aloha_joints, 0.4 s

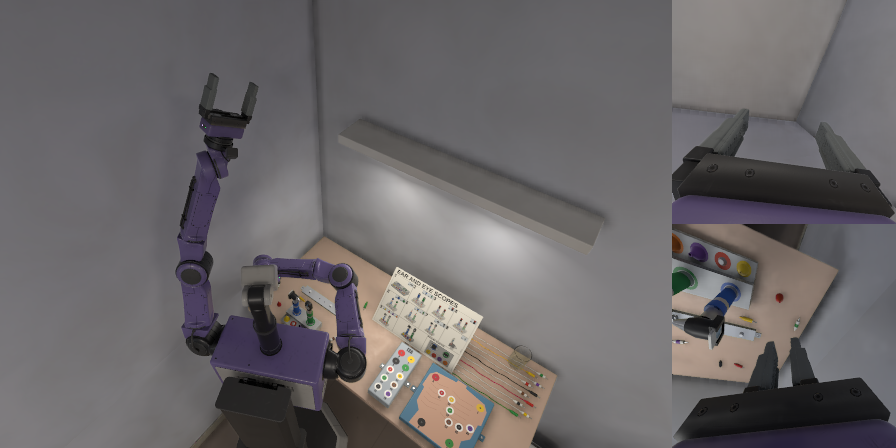R joints 104 -9 76 81 -65 -89 115, 454 156 187, 30 2 -96, -5 100 0, 21. L joints 165 4 75 25 63 2 -14, 343 89 1160, 36 -32 87, 69 -54 -48, 94. Torso joints 743. Base. Camera -427 -305 1577, 67 14 -73, 19 -98 -1
[2.877, 0.078, 1.318, 0.433, 1.107, 0.027, -0.240, 1.00, 1.819, -0.159, 1.324, 1.422, -1.128, -1.561, 2.000, 0.22, 0.743, 0.000, 0.000, 0.000]

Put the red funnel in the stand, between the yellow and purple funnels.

[2.878, 0.076, 1.303, 0.430, 1.119, 0.021, -0.235, 1.00, 1.775, -0.176, 1.280, 1.408, -1.183, -1.509, 1.995, 0.22, 0.743, 0.000, 0.000, 0.000]
